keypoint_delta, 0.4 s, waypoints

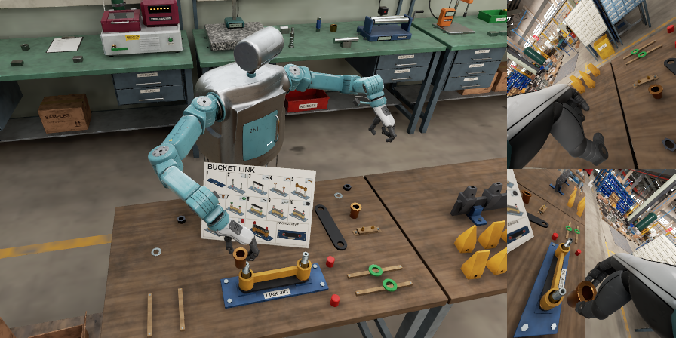R -23 889 718, 0 100 0, 96 0 -28, 38, tips 15 18 124, 24 70 125, 6 71 125. L 541 846 1288, 0 100 0, -61 0 79, 33, tips 15 -14 109, 15 -80 110, 7 -44 74. Base. Camera 1118, 1 62 79, 100 -2 0

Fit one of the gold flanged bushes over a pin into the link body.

R509498501513501495487501504t501519496i499492498m500492497 L500500500500499499500499499t500500500i500500500m500500500 B500500500
